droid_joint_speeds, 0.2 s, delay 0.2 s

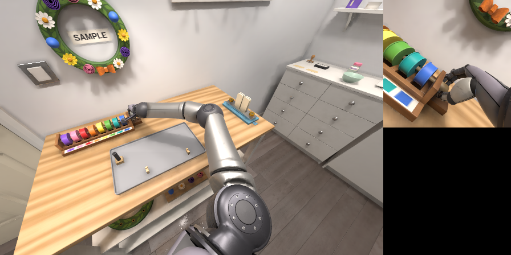R joints 98 51 71 76 -131 -33 76, 699 -271 51, 40 13 -91, 89 -31 34, 20, tips 12 23 105, 20 56 105, 5 56 105, -9 36 47. Torso joints 692. Base. Head -50 45. Camera 102 -65 517, 45 -54 -71, -77 -64 0

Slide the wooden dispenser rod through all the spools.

[0.00, 0.00, 0.00, 0.00, 0.00, 0.00, 0.00, 0.64, -0.001, -0.006, 0.000, 0.002, 0.009, 0.000, -0.001, 0.008, 0.000, 0.000, 0.000, 0.000, 0.000, 0.000, 0.000, 0.00, 0.00, 0.00]
